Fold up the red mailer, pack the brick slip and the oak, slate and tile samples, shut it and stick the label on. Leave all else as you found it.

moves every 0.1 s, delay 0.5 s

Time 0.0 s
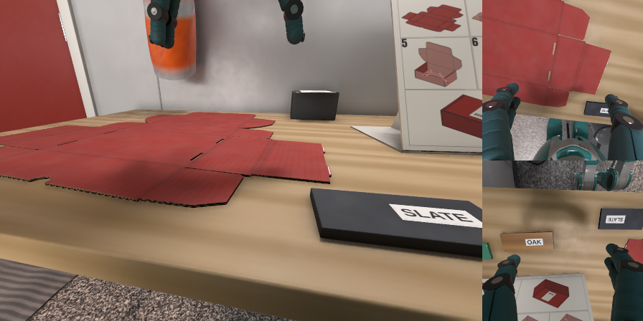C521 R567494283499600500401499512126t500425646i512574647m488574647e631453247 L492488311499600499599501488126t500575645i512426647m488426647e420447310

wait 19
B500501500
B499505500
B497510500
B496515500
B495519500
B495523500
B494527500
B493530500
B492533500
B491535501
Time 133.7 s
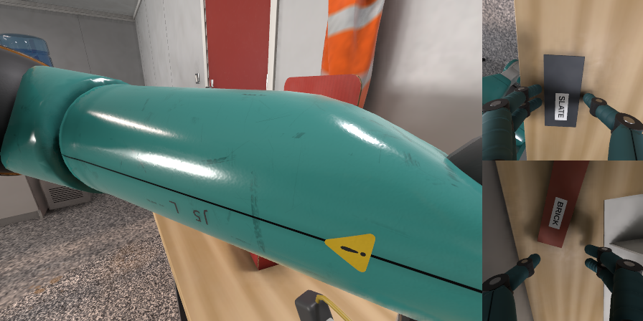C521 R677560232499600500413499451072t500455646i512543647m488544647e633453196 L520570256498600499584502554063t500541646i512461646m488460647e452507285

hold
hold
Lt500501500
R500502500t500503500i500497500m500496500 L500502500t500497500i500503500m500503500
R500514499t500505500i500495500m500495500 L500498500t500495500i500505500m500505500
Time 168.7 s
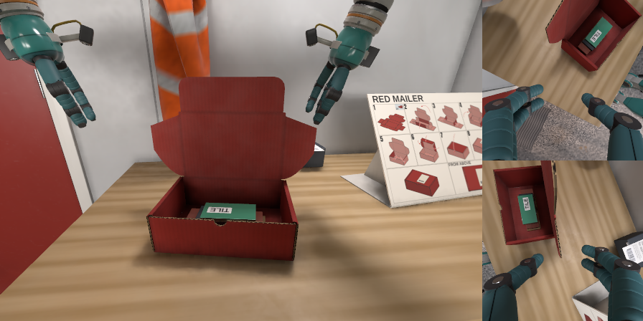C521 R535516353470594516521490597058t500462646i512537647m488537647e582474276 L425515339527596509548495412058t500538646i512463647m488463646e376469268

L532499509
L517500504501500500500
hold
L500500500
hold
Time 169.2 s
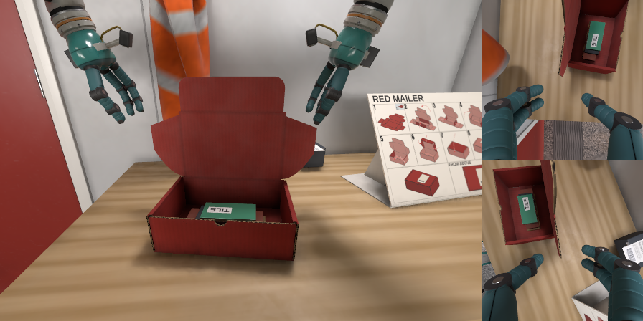C521 R535516353470594516521490597058t500462646i512537647m488537647e582474276 L436515356532594511508509401058t500538646i512463646m488463646e393473283

hold
hold
R499505500498500500500t500505500i500495500m500495500 L501506500497500500500t500495500i500505500m500505500
R497511500495500501500 L502512500495500500500
R496516500493500501500t500505500i500495500m500495500 L503516501493500500500t500495500i500505500m500505500
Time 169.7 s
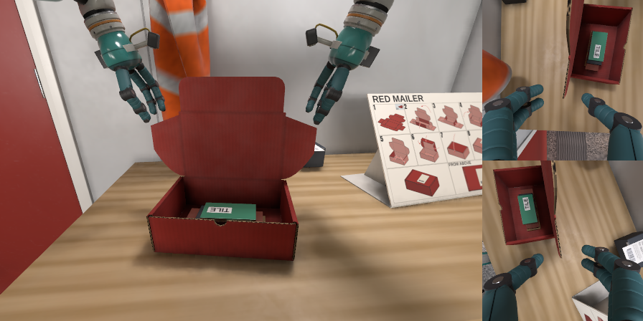C521 R535516353470594516521490597058t500462646i512537647m488537647e582474276 L447515360532594512506510401058t500538646i512463646m488463646e399473286

R496517500492500500500t500506500i500495500m500495500 L502517501492500501500t500495500i500505500m500505500
R496516501493500500500t500506500i500495500m500495500 L502515501493500501500t500495500i500505500m500505500
R497513501494500501500t500506500i500495500m500495500 L502513500494500501500t500494500i500505500m500505500
R498508500t500506500i500495500m500495500 L501508500t500494500i500505500m500505500
R499502500499500500500t500506500i500495500m500495500 L501503500499500500500t500494500i500505500m500505500
Rt500506500i500495500m500495500 Lt500494500i500505500m500505500
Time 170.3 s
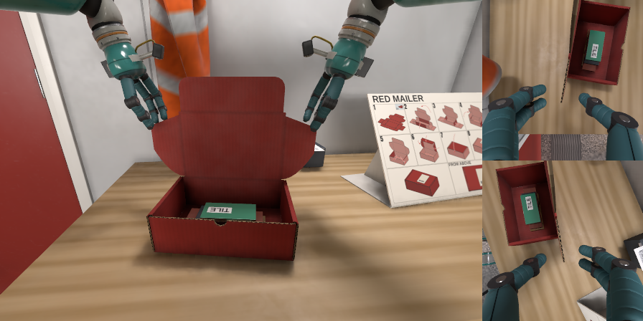C521 R534520353469595510521497598049t500466646i512533647m488533647e578475277 L448520360532595505506503400049t500534646i512467647m488467646e403474288

R500500500t500506500i500495500m500495500 Lt500494500i500505500m500505500
Rt500506500i500495500m500495500 Lt500494500i500505500m500505500
Rt500506500i500495500m500495500 Lt500494500i500505500m500505500
Rt500506500i500495500m500495500 Lt500494500i500505500m500505500
Rt500506500i500495500m500495500 Lt500494500i500505500m500505500
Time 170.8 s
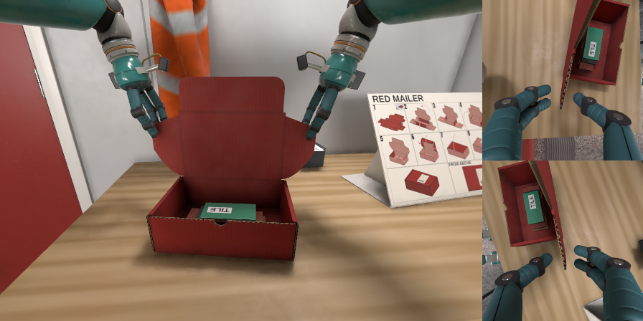C521 R533526353469595501521506598031t500476646i512525647m488525647e569476279 L449525360531595497506495400032t500524646i512475647m488475646e410476290

Rt500506500i500495500m500495500 Lt500494500i500505500m500505500
Rt500506500i500495500m500495500 Lt500494500i500505500m500505500
Rt500506500i500495500m500495500 Lt500494500i500505500m500505500
Ri500495500m500494500 Lt500495500i500505500m500505500
Rt500501500i500495500m500497500 Lt500498500i500505500m500505500
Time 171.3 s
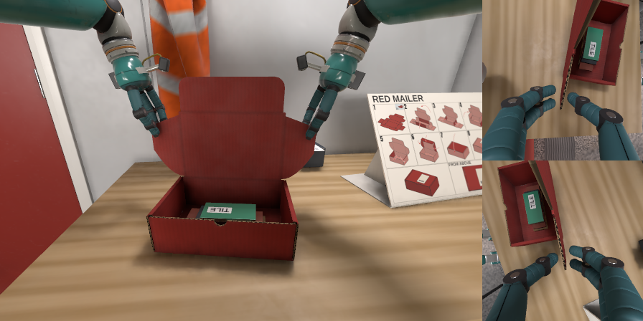C521 R533526353469595501521506598015t500486646i512517647m488517647e569476279 L449525360531595497506495400015t500515646i512482647m488483647e410476290

Rt500501499i500495500m500499499 Lt500500499i500505500m500500499
R500500500i500495500m500500499 L500500500i500505500m500500499
Rt500508496i500496498m500493497 Lt500494498i500502499m500504499
Rt500514493i500493496m500489496 Lt500487495i500505497m500509497
Rt500519491i500489494m500486495 Lt500482492i500510495m500513495
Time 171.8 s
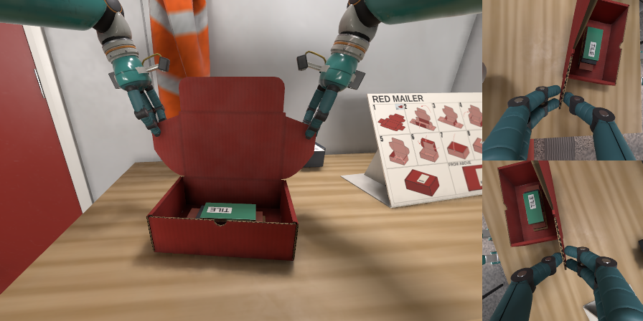C521 R533526353469595501521506598001t500493646i512510647m488512648e569475279 L449525360531595497506495400002t500508646i512490647m488488647e410476291

Lt500483491i500512494m500514494
Rt500516492
Ri500488494m500486494
Lm500514494
R500500498499504500500 L500499498499496500500t500485492
R499500494497510500500 L500499494497490500500
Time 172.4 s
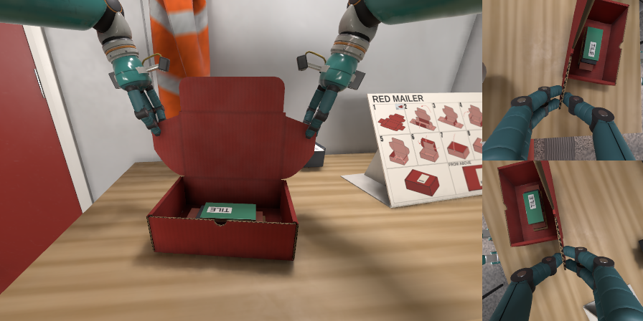C521 R533526353469595501521506598000t500494645i512508647m488510647e569476279 L449525360531595497506495400000t500506646i512492647m488489647e410476290

R498499490495516500500 L500499490495484500500
R496500487493520501500 L502500487493480501500
R494500486492523501500 L504500485492477501500
R492500486491526501500 L506499485492474500500
R489500487491528501500 L508500486491472500500
R488500488491529502500 L511500486491471500500
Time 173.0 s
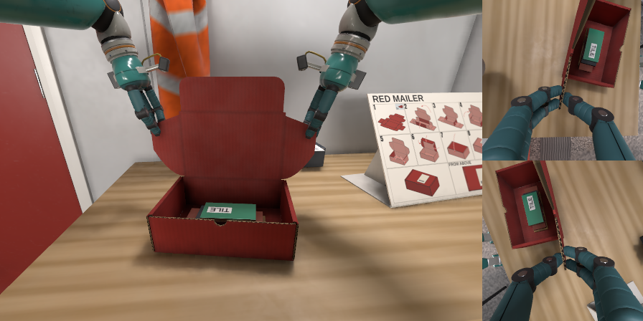C521 R532526352469595502528507596000t500494645i512508646m488510647e572476279 L449525359531595497513493401000t500506645i512492646m488490647e408476290

R487501488491531502500 L512500486491469499500
R485502489491532502500 L513501487491468499500
R484503489492531502500 L514502487492469499500
R484504489493531502500 L515504487494469499500
R484506489495532503500 L515505487495468498500i500511496m500515493
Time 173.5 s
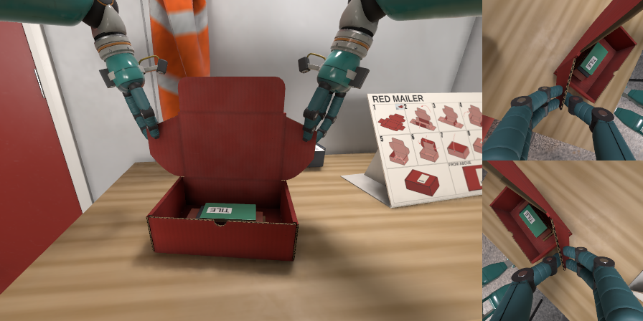C521 R529526345470595502567519572000t500494645i512508646m488511647e580479276 L451525351530595497555480419000t500506645i512493646m488489647e400477286

R484508489497531504500i500489497 L516507487496469496500
R486512485502525503500e513516492 L512511484502475496500
R492518480511513501500 L506517480511487496500e473503481
R496524477517503499500 L501522478518497497500
R498527478519499498500 L499525478520501498500i500509497
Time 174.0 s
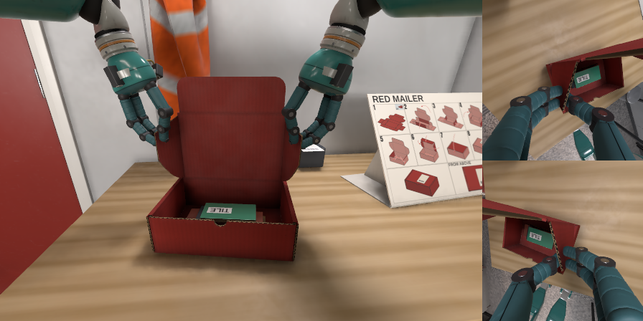C521 R523526340470595507593528524000t500494646i512508645m488510647e584482275 L456526345531595502588472462000t500506646i512493645m488490647e395477283

R499529481520497498500 L498527481520503499500
R500530484520496497500 L498528485520504500500
R501528488518495496500 L498526488519506501500
R503524492516493495500 L497522491517507502500
R503516496511494495500 L498514495512506502500
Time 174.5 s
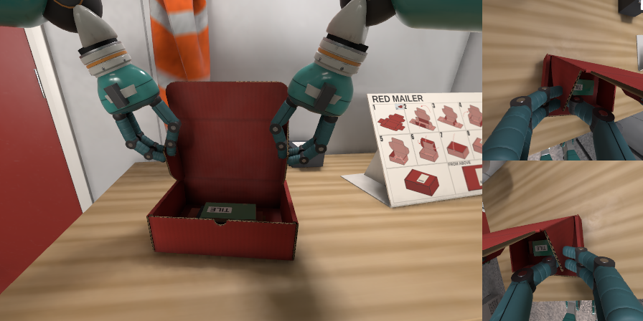C520 R516532331472591532594532489000t500494646i512507645m488510647e593489269 L461532335532591527594467497000t500507646i512493645m488491646e383478275

R501509499505497497500 L500507498
hold
L501501501500501500500
hold
hold
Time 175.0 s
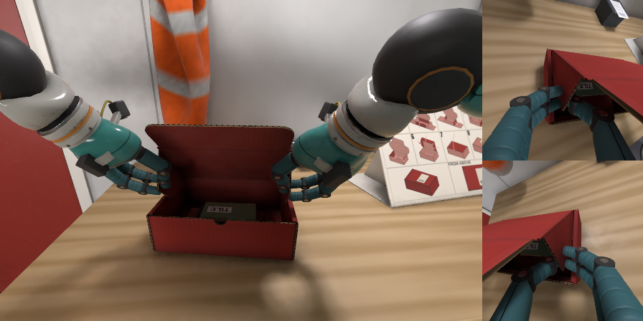C520 R517545323474575560596528507000t500493646i512508646m488510647e602501259 L460545328534576556594473479000t500507646i512493645m488491646e373487264

L500501500500502501500t500491496i500505499m500507497
L499501499500503502500t500499500i500501500m500501500
Ri500490496m500486493 L499501499500503502500t500501500i500499500m500498500
L499501500501502502500t500502499i500497500m500497500
Lt500503499i500497500m500496500
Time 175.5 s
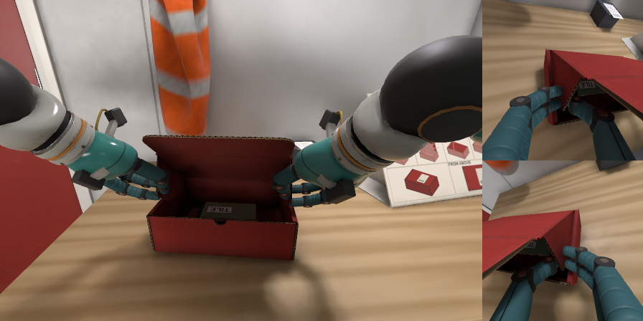C521 R517546322474573563596525511000t500493646i512508646m488510647e603503257 L459546327535573559593475475000t500507646i512493645m488491646e373488262

Lt500510499i500492500m500492500
Lt500517499i500483500m500485500
Lt500514500i500487501m500489500
Lt500508500
Ri500491497m500486494 Lt500502500
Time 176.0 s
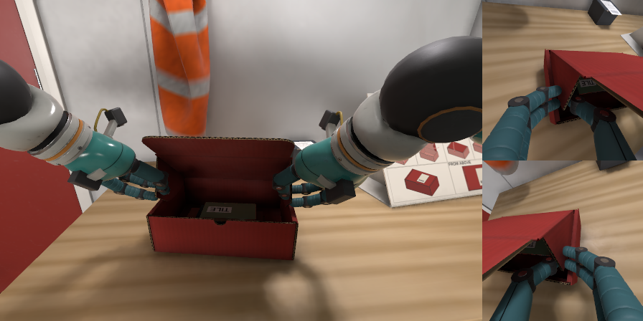C521 R517547322474573563596525511000t500493646i512508645m488509646e603503257 L459546327535573559593478471003t500510646i512490646m488489646e372488262

L500499499499501500500
L499495494497501500500
L498490488495501499500
L497486484493501499500
L494484483491501499500
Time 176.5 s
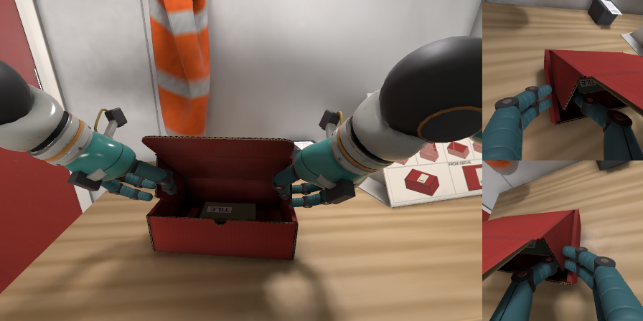C521 R517547322474573563596525511000t500493646i512508645m488509646e602503257 L459546327535573558593479471034t500526646i512475646m488476646e372488262

L482487488489503499500
L470489498487505500500
L470485513486505501500
L480481527486504502500
L499478538487503504500
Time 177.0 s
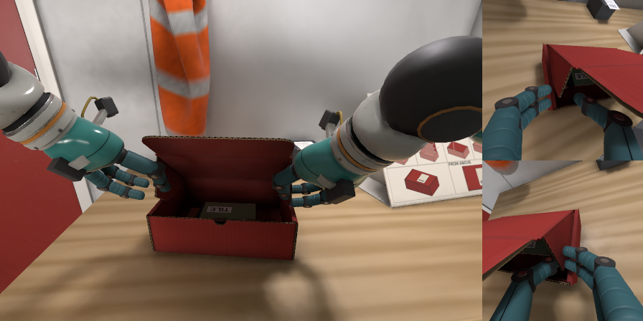C521 R517547322474573563596525511000t500493646i512508645m488509647e602503257 L458541321537578551592475471034t500526645i512475647m488475646e370482260

L517477545489503506500
L530482546490503507500e550505553
L538491543490502508500
Rt500517491i500492498 L546502534490502508500
L551514524491502508500
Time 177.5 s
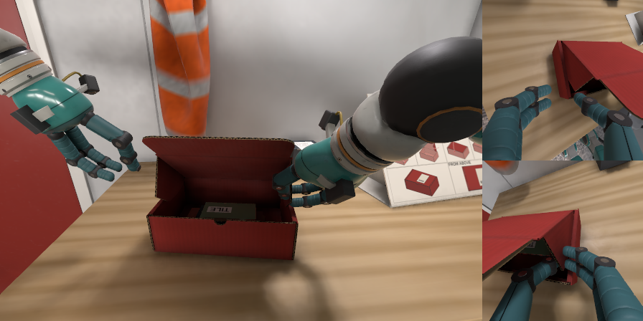C520 R517547322474573563596525511000t500493646i512508645m488510647e603503257 L446533326538588528591469472034t500526645i512475647m488475646e368470258

L549520514492502508500
L544521505493501506500
R501502501 L525517492496500504500
L507512483
L499507487
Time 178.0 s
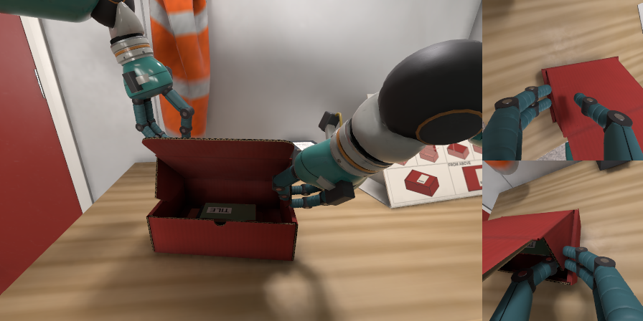C521 R517547322474573563596525511000t500493646i512508646m488510647e602503257 L466528347528596507593475472034t500526645i512475647m488475646e397473285

hold
hold
hold
hold
R501502500500498498500t500509496i500496499m500492497
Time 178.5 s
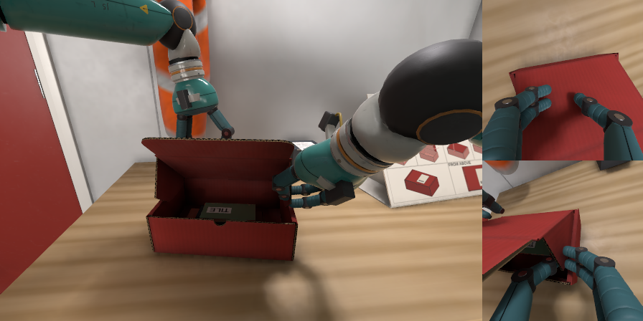C521 R517547322474573563596525511000t500493646i512508646m488510647e602503257 L480537345520598498594480472034t500526645i512475647m488475646e417477293

R501502499500497497500t500499500i500499500m500499500 L500500500
R501502500500497498500t500499500i500501500m500502500
R501502500500498498500t500498500i500503500m500503500
R501501500t500497499i500504500m500505500
Rt500491499i500508500m500508500
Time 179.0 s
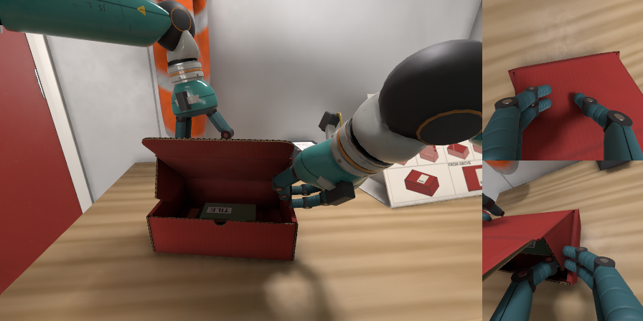C521 R517547322474573563596525511000t500493646i512508646m488509647e602503257 L480537344520598498594480472034t500526645i512475647m488475646e416477292

Rt500483499i500516500m500515500
Rt500486499i500512500m500511500
Rt500492500
Rm500502500
R500500499t500504500i500496500m500495500 Lm500499501
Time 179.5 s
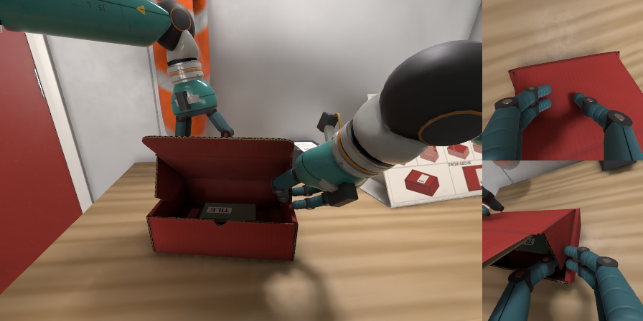C521 R517548322474573563597521515007t500489646i512512646m488513647e603502257 L480537344520598498594480472034t500526645i512475647m488475646e416477292

R500497496498500501500t500509500i500493501m500492500
R500493491496499501500t500505499i500497500m500496499 L500501499
R499487485495499502500t500503500i500498500m500497500
R500484482493498503500t500505500i500495500m500495500 L500502499
R510485484490497503500t500504500m500496500 L500505496
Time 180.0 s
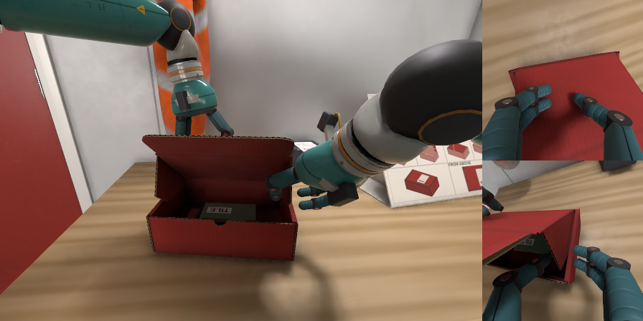C521 R517547322474573563597521515034t500474646i512524646m488525647e603502257 L480537344520598499594480472034t500526645i512475647m488475646e416477292

R521487488488496502500t500503500i500495500m500496500 L499509493
R530487492488493500500t500506498i500496499m500495499 L499510492
R533487494489489497500t500501500i500499500m500499500 L499510493
R524484496493482490500 L499511493
R511482496498475485500 L499512493
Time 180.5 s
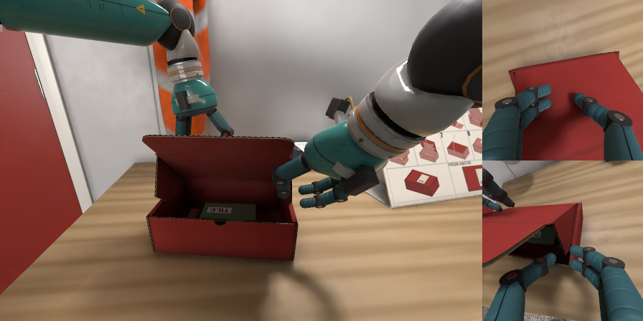C521 R518542315470578555595526515018t500483645i512518647m488517647e605498257 L480537344520598499594480472034t500526645i512475647m488475647e416477292

R505482496499472482500 L499512494
R503482497499472482500 L499511495
R502481497499471483500 L499505497m500499500
R503482497498472485500 L500497501
R502486498498477488500 L500487507
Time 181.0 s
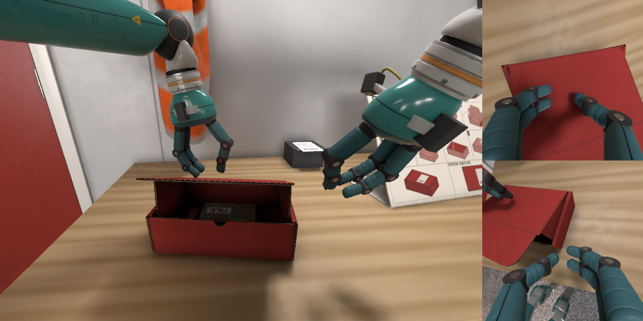C521 R532534311468589533592521532011t500486645i512514647m488514646e615484252 L480541341520598499594480472034t500526645i512475647m488475647e413479291

R502490498498483492500 L501478514
R501495499499491496500 L502475520
L502475523
R500500500500500499500 L501485515
R500500500
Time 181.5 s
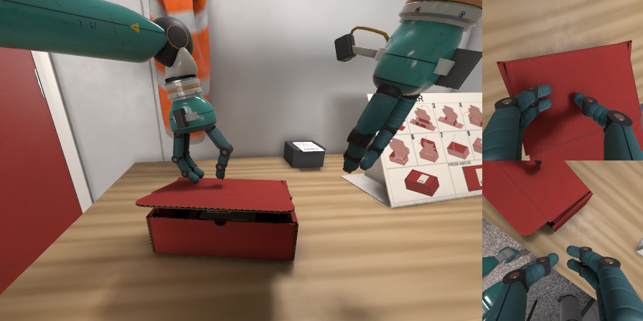C521 R534524308483597518566497575012t500485645i512514647m488514646e609472259 L480543340520598498594480472034t500526645i512475647m488475647e413480291

L500500500
hold
R499499500t500504500i500496500m500496500 L500501502501500500500
R492491498498498499500i500495500 L500510509504500499500
R482482495496494498500t500504500i500495500m500495500 L499521518509500498500
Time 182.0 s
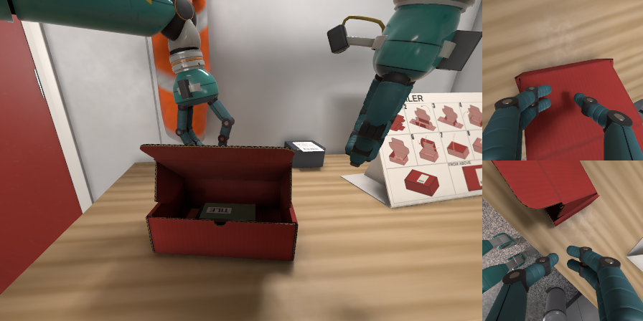C521 R534522308487598515556495583012t500485645i512514647m488514646e607470261 L480532349521598498594480472034t500526645i512475647m488475647e419475293

R467477491494490497500t500504500i500495500m500495500 L497533528514500497500
R455476487492487497500t500504500i500495500m500495500 L497542534518500497500
R447485485491485496500t500504500i500495500m500495500 L500544529517500497500
R443497484490483496500t500502499i500498499m500498499 L504541519514500497500
R443507484489483497500t500507497i500494497m500495498 L505529506508500498500
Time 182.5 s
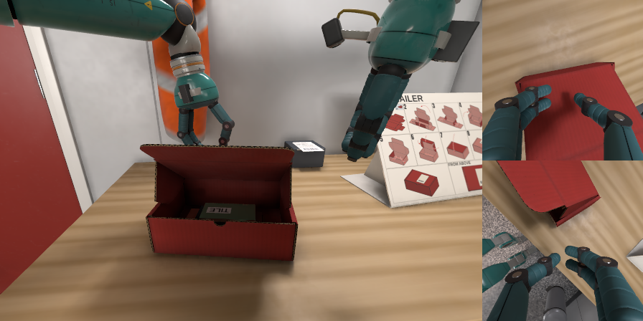C521 R532520307488598513554495584005t500489645i512511647m488511646e606469262 L480535352521598503594480471034t500526645i512475647m488475647e419476293

R444511485489483499500t500512494i500490495m500491496 L506517496
R448514488490484500500t500514493i500488495m500489495 L504507495
R456515494492487500500t500507497i500494498m500494498 L501503498501500500500
R474513503495492500500t500500501i500499500m500500501
R491510509i500499500
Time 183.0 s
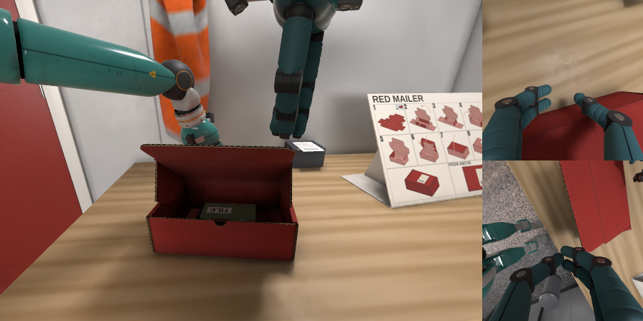C521 R505512299494600494529508595000t500494645i512505646m488505646e583464275 L481556366526592528593484467034t500526645i512475647m488475647e420488292

R500505508t500501500m500499500
hold
hold
hold
hold
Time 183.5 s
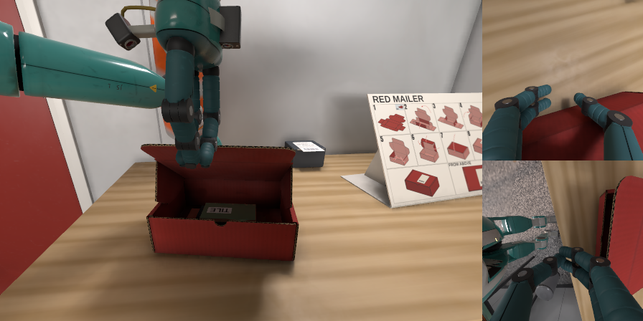C521 R484519295499598478507522597000t500496644i512503646m488504646e556469281 L482559365527592530593484466034t500526645i512475647m488475647e420490291

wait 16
R502505505 L500501498
R503511510500499500500 L500502495
R503515509 L500502495500499500500
R501516505 L500500496
R500518503504500499500
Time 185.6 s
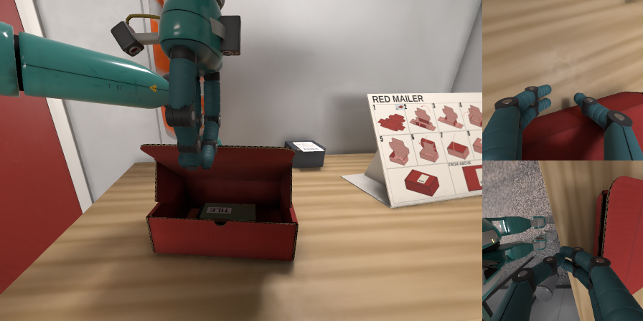C521 R484520297498598478507522597000t500495645i512504646m488504647e555469281 L482559365527592530593484466034t500526645i512475647m488475647e420490291

R501520503507500499500i500499500
R501521505507501500500 L500502499
R502521508505501500500i500502500
R503522509503501499500t500503499 Lt500501500
R504523511502501499500t500503499i500504501m500505501
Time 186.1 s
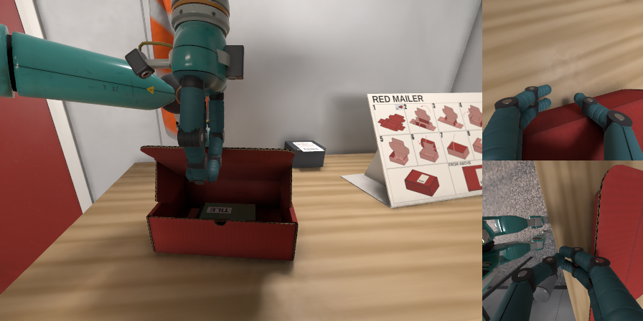C521 R485527300499598479506521598000t500495645i512503646m488502646e554472281 L482560363526591531593484467034t500526645i512475647m488475647e418491291

R504523511501501499500m500505501 Lt500502500
R503522508501501500500
R502521508i500501500m500502500
R503520509501500500500t500502499
R502519510502500500500t500502499 Lt500502500
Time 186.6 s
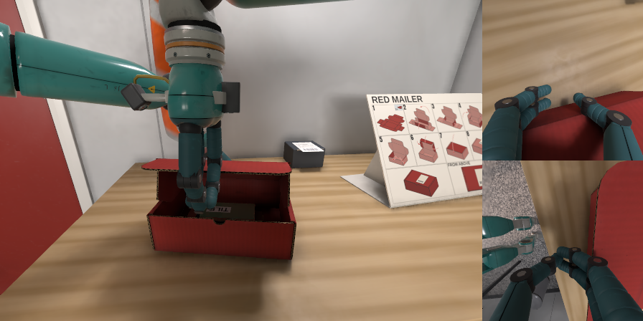C520 R484536300499600491506509599000t500493646i512500646m488500646e556476281 L482559364526592531593484468033t500525645i512475647m488475647e419490291

R502517511t500502499i500499500
R502512510498501500500t500502499i500499499
R501506508495500500500m500500499
R501503508496500501500t500502499m500500499 Lt500501501
R501502507t500503499i500498500
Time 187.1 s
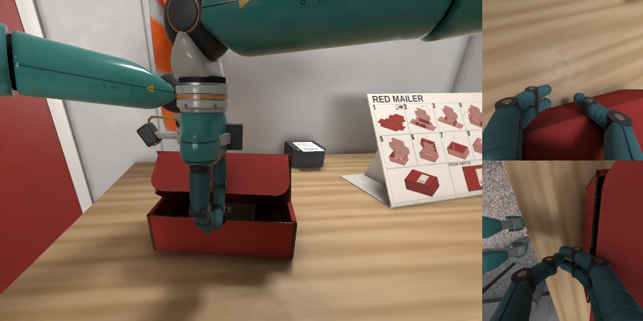C521 R485547305500600494506506600000t500494645i512503646m488502646e555481280 L482559363526592530593484468034t500526645i512475647m488475647e418490291

R501500503
R500498499
R500498498t500502499i500499499m500500501
hold
R501499501
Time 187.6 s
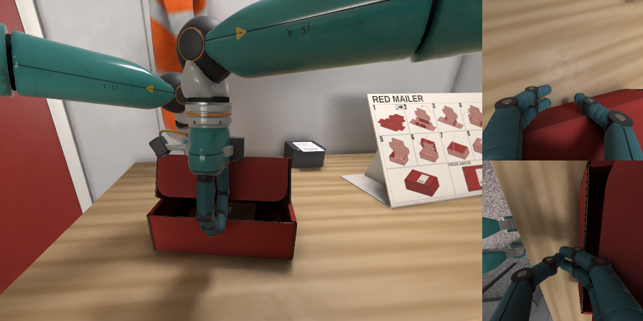C521 R485552309499600490506510599000t500495645i512503646m488503645e552484280 L482559363526592530593484467034t500526645i512475647m488475647e418490291

hold
Rm500500499
Lt500501500
hold
hold
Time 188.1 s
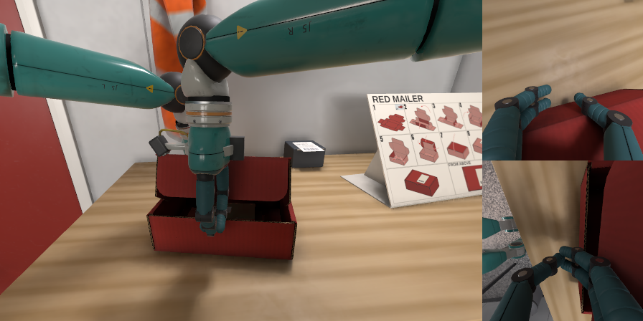C521 R485551308499600490506510599000t500495645i512503646m488503647e553484280 L482559363527591530593484467034t500526646i512475647m488475647e418490291

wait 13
Lt500500499
hold
hold
Lt500501500
Lt500501501
hold
L501496500t500501501
L501482505500502501500
Ri500498499 L501468505497502501500
Rm500499500 L500460496490501502500
L499460484483500503500
L498462474480500504500
L498473468482500504500
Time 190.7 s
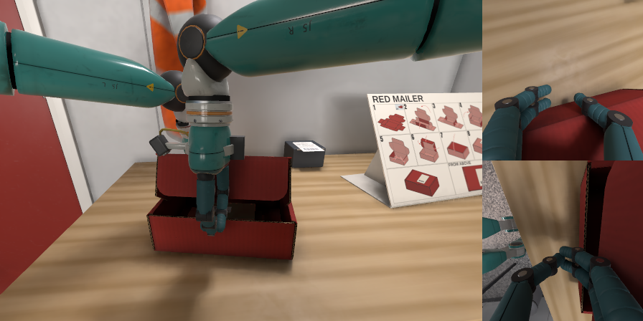C521 R485551308499600490506510599000t500495645i512503646m488503646e553484280 L482558363526592530593484467034t500526646i512475647m488475647e418490291

L497489467488499502500
L498501471494500501500
L498507482
R500501500499500500500 L500506492499500500500
Ri500499500 L500504498
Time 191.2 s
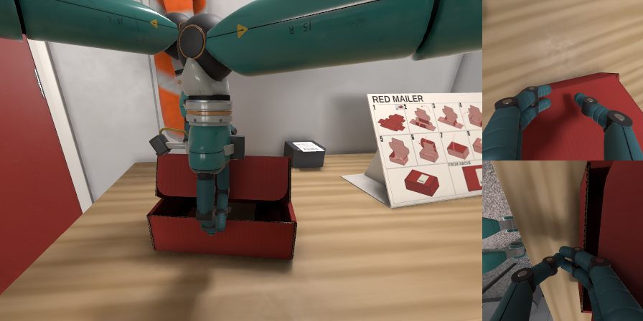C521 R485551309499600490506510599000t500495645i512503646m488503646e553484280 L482539357523597510593481469035t500527646i512475647m488475647e421479293

R500500501
Rm500500499 Lm500501500
hold
Rt500502499m500501500 L500503498499500500500m500500501
hold
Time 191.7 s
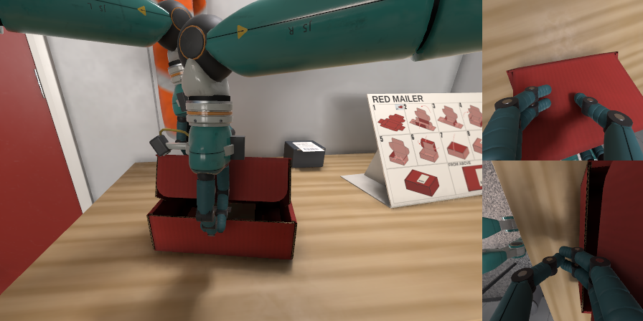C521 R486551308499599490506510599000t500495645i512503646m488503646e553484280 L481537345521598500594480472035t500527646i512475647m488475646e416477292

hold
L501502499
hold
hold
hold
hold
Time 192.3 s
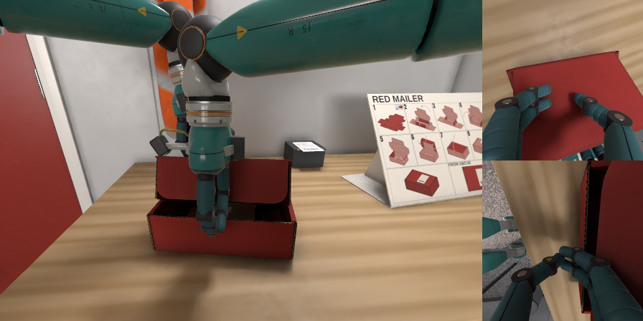C521 R486551308499599490506510599000t500495645i512503646m488503646e553484280 L481537345521598499594480472034t500527646i512475647m488475646e416478292

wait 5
Lm500500499
hold
hold
hold
Rm500500499
Rm500500499 Lm500501501
Rm500500499
Rm500500501
Ri500498499m500500501
L500502499
R499501504500501500500i500499499 L499504497
R497503506 L499506494
R497505505500501500500 L499507493
R499507503 L499508494
R500508500m500500499 L499509494
R500508498 L499510493
